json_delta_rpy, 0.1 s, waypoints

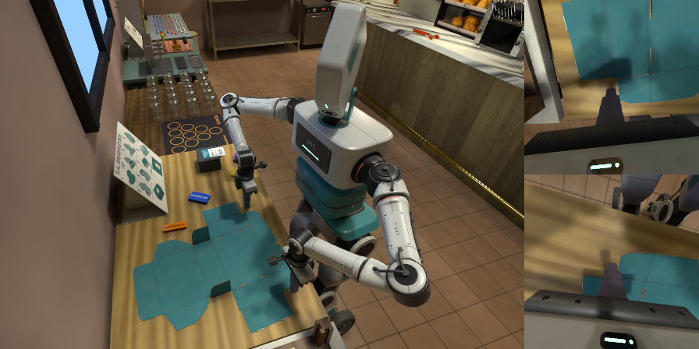R 309 -197 27, 0 0 -100, 4 100 0, 0. L 325 239 26, 0 0 -100, -4 -100 0, 0. Base. Camera 681 703 1008, -34 -69 -64, -90 44 0

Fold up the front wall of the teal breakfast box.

{"right": {"position": {"x": -0.7, "y": 0.1, "z": -8.4}, "rotation": {"roll": -0.1, "pitch": 0.2, "yaw": 0.0}}, "left": {"position": {"x": -0.8, "y": -0.3, "z": -7.5}, "rotation": {"roll": 0.0, "pitch": 0.1, "yaw": -0.1}}}
